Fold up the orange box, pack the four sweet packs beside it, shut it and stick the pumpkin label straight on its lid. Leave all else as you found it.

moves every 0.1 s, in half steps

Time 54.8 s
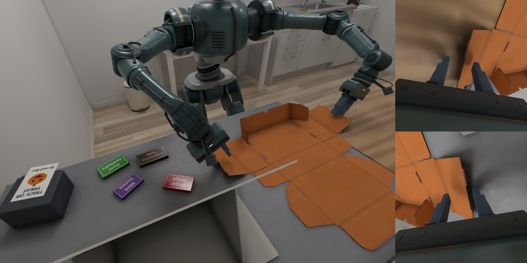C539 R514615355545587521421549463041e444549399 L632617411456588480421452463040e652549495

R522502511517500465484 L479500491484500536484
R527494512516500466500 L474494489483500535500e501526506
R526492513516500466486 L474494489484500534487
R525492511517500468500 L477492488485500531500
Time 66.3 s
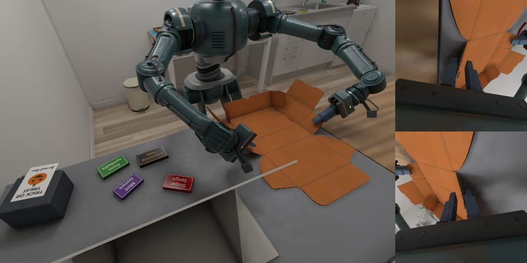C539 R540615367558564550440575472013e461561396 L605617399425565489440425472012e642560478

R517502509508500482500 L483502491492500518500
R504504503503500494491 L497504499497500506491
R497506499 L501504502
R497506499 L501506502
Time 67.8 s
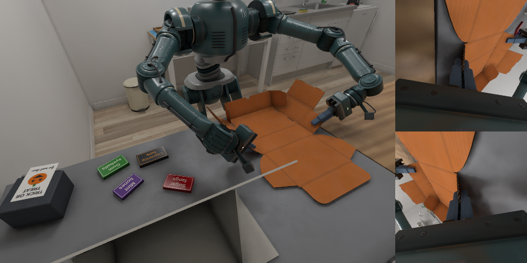C539 R541615368557568546438572469002e461561396 L604617398428569488436428473002e642562478

R503484505457504542500 L489482501506496442500
R504486507459506541500 L489486501505496443511
R504488507458508539500e498462497 L489488501503494443500e492422482
R505488509457508538500e517426497 L486486503505494447500e491450489
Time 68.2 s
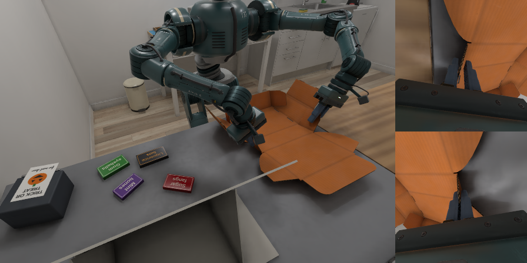C539 R542612370534592520419540456002e459549395 L602614399464592488413462468013e643546476

R507490512456510531500e524414498 L482486508518498458500e462444452
R504492511457510526500 L483490510534500470500
R504494511459510521500 L483490511543498474500
R502494512461510520500 L482492512544496480500
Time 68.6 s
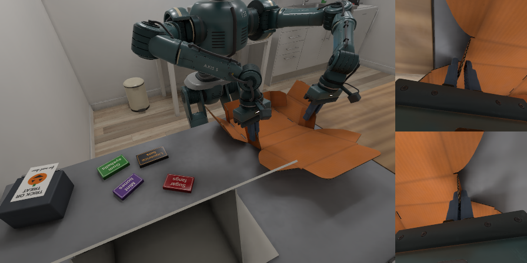C539 R543610373516598490411510456002e464534395 L598612401486598510408491462013e633537465

R502496512466506509500 L484494513535496490500
R500498512472502499500 L488494516524498498500
R497498511474500494500 L491494517520498503500
R497498511474500494500e493484504 L490496515518498504500
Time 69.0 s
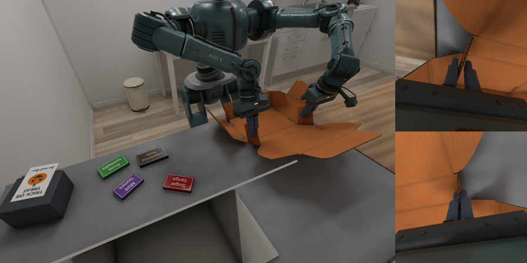C539 R543608375515594469409501459002e466529396 L596611404487595528409500459013e626538459

R497500511476502493500e497486504 L490498515518498504500
R497500511476502493500 L490498515516498505500
R497500511476502493500 L490498515517496506500
R496502509478500494500 L491498512517496506487
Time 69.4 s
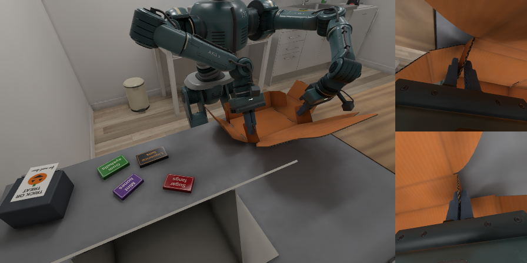C539 R542608377519586452408499461002e465527396 L594610408483590539410502457013e624540457

R497502506486500496500 L495498507511498503500
hold
L503500501
R497504499499500503511
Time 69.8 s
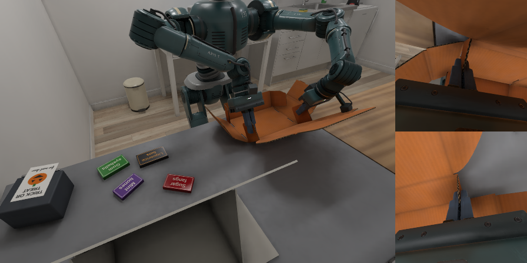C539 R542607378521584450408499460002e465528396 L593610408482589542410502457002e622541456

hold
hold
hold
R500500500501502502500 L500502500496498497500
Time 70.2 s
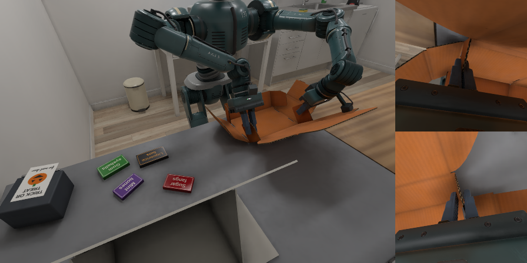C539 R542608378520584449408498460013e465528396 L593610408482589543410503457002e622542456

R497502506508504507500 L499504503489496492500
R494502515517506511500 L496504505481496486500e522470520
R495502519523508512500 L493504508477494483500
R497504520526508513500 L491504509475494484500
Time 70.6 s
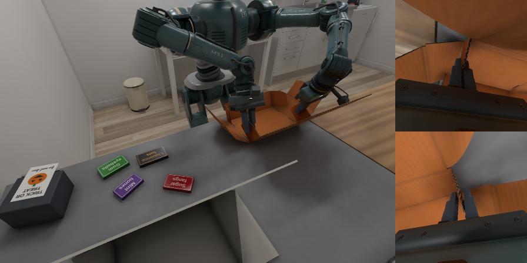C539 R541609381511591460407496464013e467527396 L592611410489595530412505453002e626537459

R497506520526508513500 L491506509475494484500
R497506520525510511500 L493506508475494484500
R496506521525510509500e513500499 L493506508475494484500e510468517
R497506520525510509500 L495508507476494486500
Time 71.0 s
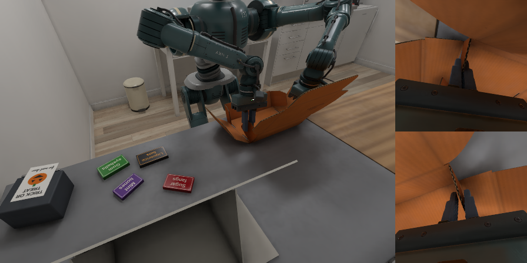C539 R540610385502597477405495470013e470527396 L591612412499599513415505448002e630531464

R496506518527510508500 L494508506476494486500
R498508517524510507500 L494508506478492485500
R502506512515518506500 L492506502485484485500
R508504507503526505500 L492504498493476488500
